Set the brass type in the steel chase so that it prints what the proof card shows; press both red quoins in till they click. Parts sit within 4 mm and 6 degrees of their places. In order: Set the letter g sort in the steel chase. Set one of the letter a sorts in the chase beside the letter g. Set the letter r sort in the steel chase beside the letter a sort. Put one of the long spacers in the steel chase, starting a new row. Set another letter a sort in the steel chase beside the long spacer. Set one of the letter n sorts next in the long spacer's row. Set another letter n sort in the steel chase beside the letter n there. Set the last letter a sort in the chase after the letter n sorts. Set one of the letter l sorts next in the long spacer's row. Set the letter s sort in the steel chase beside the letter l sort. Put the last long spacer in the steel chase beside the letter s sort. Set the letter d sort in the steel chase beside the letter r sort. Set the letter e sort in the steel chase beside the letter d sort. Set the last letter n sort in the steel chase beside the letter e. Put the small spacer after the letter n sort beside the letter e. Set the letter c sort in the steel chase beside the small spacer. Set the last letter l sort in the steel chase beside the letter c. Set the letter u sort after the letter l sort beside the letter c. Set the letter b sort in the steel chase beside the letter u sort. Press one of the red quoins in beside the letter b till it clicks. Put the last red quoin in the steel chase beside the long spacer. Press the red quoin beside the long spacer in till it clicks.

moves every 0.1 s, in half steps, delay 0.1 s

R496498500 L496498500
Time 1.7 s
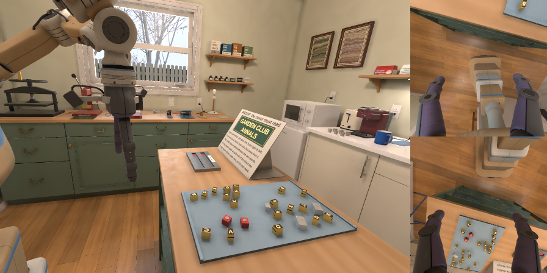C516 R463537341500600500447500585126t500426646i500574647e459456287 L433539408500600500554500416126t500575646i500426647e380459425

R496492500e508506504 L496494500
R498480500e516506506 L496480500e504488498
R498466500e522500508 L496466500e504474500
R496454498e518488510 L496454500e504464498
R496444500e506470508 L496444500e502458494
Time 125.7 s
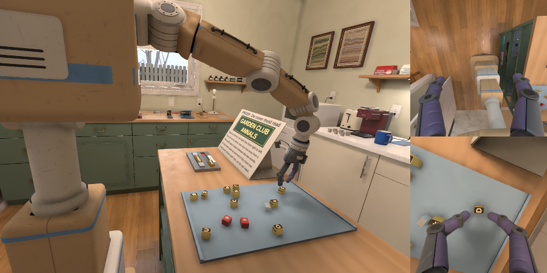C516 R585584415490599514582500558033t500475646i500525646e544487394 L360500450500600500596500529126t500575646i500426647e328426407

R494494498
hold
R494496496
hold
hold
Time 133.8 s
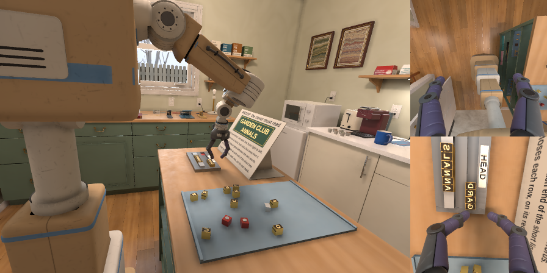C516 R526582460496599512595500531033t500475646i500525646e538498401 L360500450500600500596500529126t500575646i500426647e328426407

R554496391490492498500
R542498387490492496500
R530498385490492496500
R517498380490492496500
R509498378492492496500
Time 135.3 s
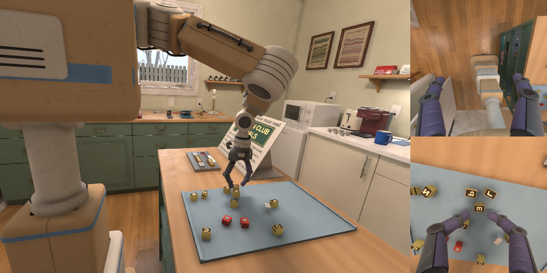C516 R537584405500600500591500541033t500475646i500525646e537490357 L360500450500600500596500529126t500575646i500426647e328426407

R498524500e482538500
R498528500e484532502
R498526498t500505500i500495500
R498520498
R500512498
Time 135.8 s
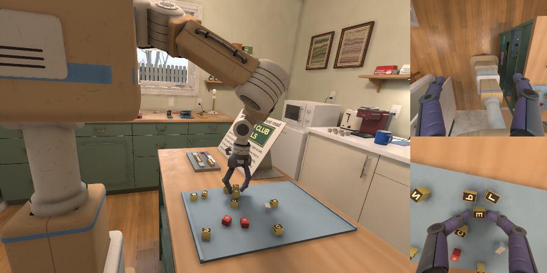C516 R537591406499600500591501542026t500478646i500522647e534498358 L360500450500600500596500529126t500575646i500426647e328426407

R500504496t500504500i500495500
Rt500507498i500489497
Rt500516494i500476490
Rt500522489i500467482
Rt500519491i500472486
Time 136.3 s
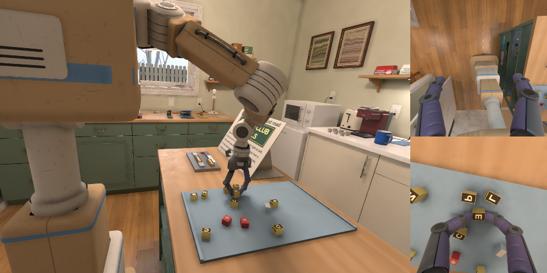C516 R537592405500600500591500541018t500482645i500517646e533498358 L360500450500600500596500529126t500575646i500426647e328426407

Rt500518492i500474488
R498494498t500517493i500475489
R498474498i500476489
R498452500500498498500t500516494
R494446512500490500500i500476490
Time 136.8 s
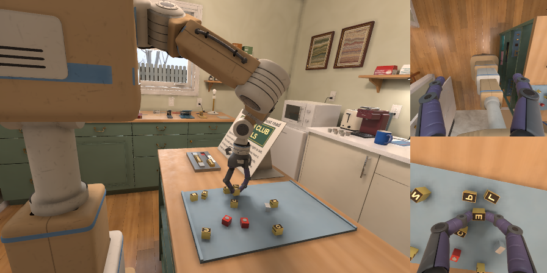C516 R537587406500600500591500542018t500483645i500517646e534495357 L360500450500600500596500529126t500575646i500426647e328426407

R489452528500478500500i500477490
R485468542500458500500t500515494i500478491
R481480554500438500500t500514494i500479491
R479490558500430500500t500513495i500480492
R477494559500426502500i500481492
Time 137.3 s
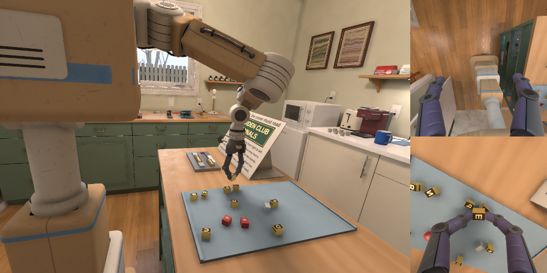C516 R533580419501600500563500577018t500483645i500517646e541492370 L360500450500600500596500529126t500575646i500426647e328426407

R479494556500426502500
R479494556500424500500
R477496561500422500500i500482493
R479496558500426500500t500512496
R479496558500426500500
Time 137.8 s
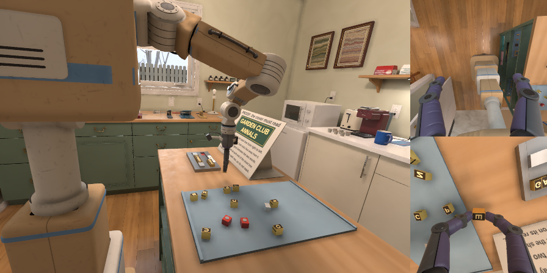C516 R527580435500600499496501600018t500482646i500517646e544488391 L360500450500600500596500529126t500575646i500426647e328426407

R479496558500424500500
R479494558500424502500
R479494556500424502500t500511496i500484494e483504560
R477494559502424500500i500485494e479512556
R477494559502424500500t500510496e475512557
